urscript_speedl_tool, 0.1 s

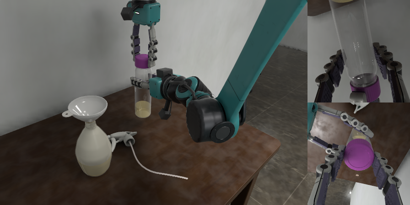R -22 267 694, 1 100 1, -73 0 68, 51. L -22 337 690, -48 27 84, -87 0 -50, 53. Camera 524, 2 52 85, 100 -3 0

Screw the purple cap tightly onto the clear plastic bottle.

speedl(in_tool([0.004, -0.008, 0.004, 0.04, 0.00, 2.20]), a=5) # right
rq_move(162) # right
speedl(in_tool([0.000, 0.000, 0.000, 0.00, 0.00, 0.00]), a=5) # left
rq_move(159) # left
